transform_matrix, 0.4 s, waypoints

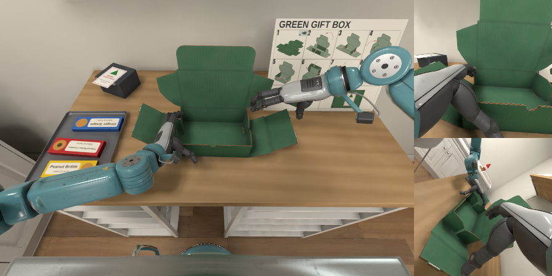R 477 -192 145, 26 19 -95, 6 98 21, 96, tips 15 -23 117, 21 115 119, 4 115 120. L 466 53 47, 38 -66 -65, -92 -33 -20, 96, tips 15 37 105, 21 -130 107, 4 -130 108. Base. Head 0 54. Camera 128 0 510, 58 0 -81, 0 -100 0
right matrix: -0.965 0.060 0.257 0.477 0.111 0.976 0.189 -0.192 -0.239 0.211 -0.948 0.145; gripper: 0.096; thumb: 0.015 -0.023 0.117; index: 0.021 0.115 0.119; middle: 0.004 0.115 0.120
left matrix: 0.086 -0.922 0.378 0.466 -0.678 -0.332 -0.656 0.053 0.730 -0.200 -0.654 0.047; gripper: 0.096; thumb: 0.015 0.037 0.105; index: 0.021 -0.130 0.107; middle: 0.004 -0.130 0.108
base: 0.000 0.000 0.000
head: 0.000 0.950

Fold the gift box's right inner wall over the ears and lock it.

right matrix: -0.972 0.049 0.230 0.485 0.106 0.965 0.242 -0.240 -0.210 0.259 -0.943 0.135; thumb: 0.015 -0.014 0.122; index: 0.021 0.097 0.125; middle: 0.004 0.097 0.125
left matrix: 0.090 -0.924 0.372 0.466 -0.676 -0.331 -0.658 0.053 0.732 -0.192 -0.654 0.046; thumb: 0.016 0.038 0.103; index: 0.017 -0.129 0.107; middle: 0.007 -0.127 0.109
